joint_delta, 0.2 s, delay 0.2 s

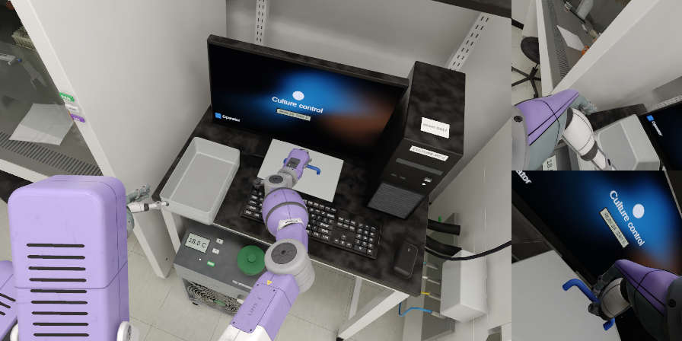R joints 113 18 -120 50 17 -39 92, 808 -200 60, 54 -29 -79, 83 2 56, 4, tips 15 36 124, 24 53 125, 6 56 125, -10 43 56. L joints 24 22 -14 142 -9 -78 130, 492 179 97, 83 -49 -27, -38 -85 37, 96, tips 15 12 123, 21 -102 126, 4 -106 126, -13 -107 121. Torso joints 441. Camera 71 -250 1016, 55 16 -82, 35 -94 5

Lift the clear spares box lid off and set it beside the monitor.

R444469514423379515599496t503522491i498491496m500490495r500500500 L499500500500500501500500t500500500i500496498m500500500r500500500
